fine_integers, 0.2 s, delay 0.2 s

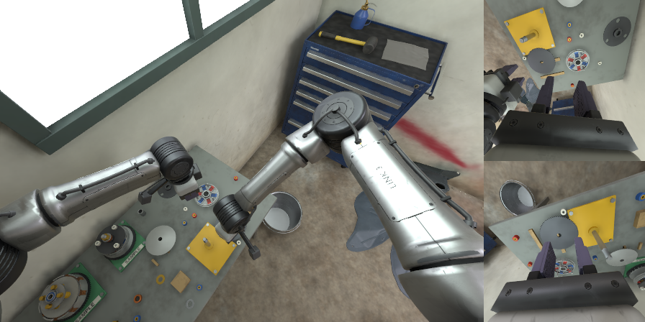R 373 -67 145, 0 0 -100, -39 92 0, 35. L 509 16 264, 0 0 -100, 100 8 0, 36. Base. Head -24 59. Camera 222 -28 826, 47 -21 -85, -41 -91 0
37342,-6680,14486,6293,-30753,-59,3512,50912,1605,26403,-21327,-23047,-25,3562,0,0,0,-4187,10244

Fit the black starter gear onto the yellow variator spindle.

36732,-8074,12013,6729,-30650,-42,3512,50656,282,20526,-24492,-19636,-25,3562,-5,-6,-2,-4187,10245
